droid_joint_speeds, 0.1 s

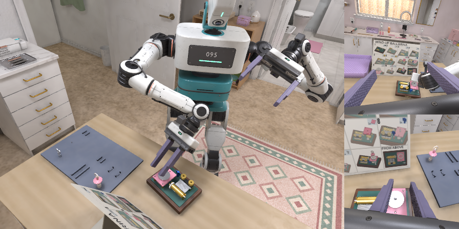R joints 90 18 -105 93 -131 101 126, 579 -180 900, 52 -53 -67, -75 -66 -6, 41. L joints 51 57 -12 139 -105 69 44, 450 132 1192, 72 -63 -30, -56 -77 29, 128. Torso joints 329. Base. Camera 1086 -131 1562, -78 -2 -62, -7 100 6

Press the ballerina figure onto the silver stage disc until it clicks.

[0.02, 0.28, 0.27, -0.16, 0.24, -0.03, 0.11, 0.72, 0.00, 0.00, 0.00, 0.00, 0.00, 0.00, 0.00, 0.00, 0.000, 0.000, 0.000, 0.00]
